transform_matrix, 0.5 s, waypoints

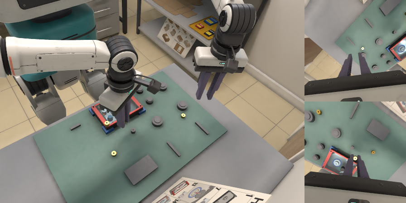R 467 -13 77, 0 0 -100, 34 -94 0, 13. L 578 222 137, 0 0 -100, -63 -78 0, 24. Base. Camera 767 -223 634, -42 46 -78, 66 75 9
right matrix: 0.941 0.339 0.000 0.467 0.339 -0.941 0.002 -0.013 0.000 -0.002 -1.000 0.077; gripper: 0.013
left matrix: 0.778 -0.628 -0.003 0.578 -0.628 -0.778 -0.002 0.222 0.000 0.003 -1.000 0.137; gripper: 0.024
base: 0.000 0.000 0.000

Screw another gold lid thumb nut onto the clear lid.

right matrix: 0.708 0.706 -0.001 0.389 0.706 -0.708 -0.001 0.065 -0.002 -0.001 -1.000 0.082; gripper: 0.000
left matrix: 0.778 -0.628 -0.002 0.578 -0.628 -0.778 -0.002 0.222 0.000 0.003 -1.000 0.137
